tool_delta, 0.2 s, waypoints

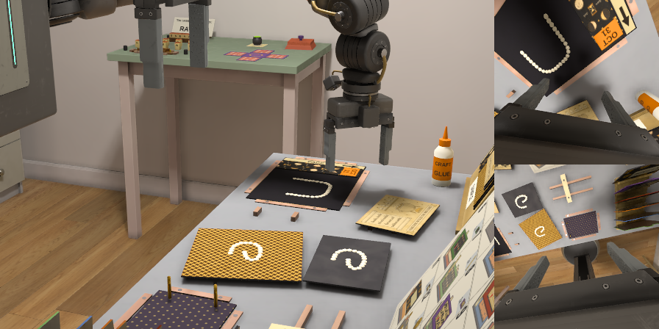R -79 159 802, 0 100 0, -34 0 -94, 110. L 205 428 1256, 1 100 0, 95 -1 31, 99. Base. Camera 493, 0 33 95, 100 0 0

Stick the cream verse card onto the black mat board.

R500500500 L434505499499500543510 B500500499
